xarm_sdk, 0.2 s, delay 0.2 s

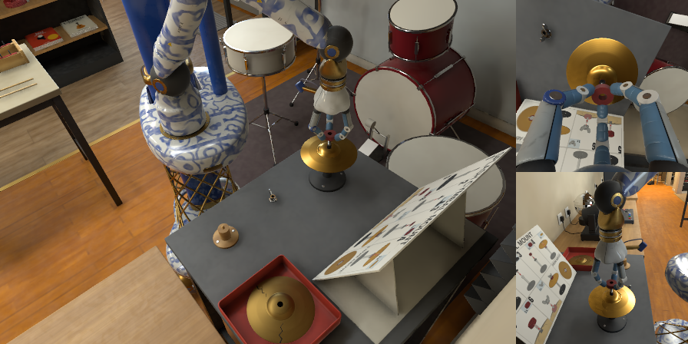R 363 349 180, 0 0 -100, -6 100 0, 28, tips 0 -21 147, 20 11 147, -19 12 147. Base. Camera 1015 -16 824, -67 16 -72, 33 94 -9
arm.set_servo_cartesian([362.5, 349.5, 179.7, 179.8, -0.2, -176.5])
arm.set_gripper_position(167)
arm.move_thumb(0.0, -20.9, 146.7)
arm.move_index(19.6, 11.0, 146.9)
arm.move_middle(-19.1, 11.9, 146.6)
base.move(0.0, 0.0, 0.0)

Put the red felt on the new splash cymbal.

arm.set_servo_cartesian([361.9, 348.7, 160.2, 179.8, -0.2, -176.5])
arm.set_gripper_position(77)
arm.move_thumb(0.0, -13.7, 143.7)
arm.move_index(8.3, 4.9, 141.9)
arm.move_middle(-9.1, 7.7, 142.6)
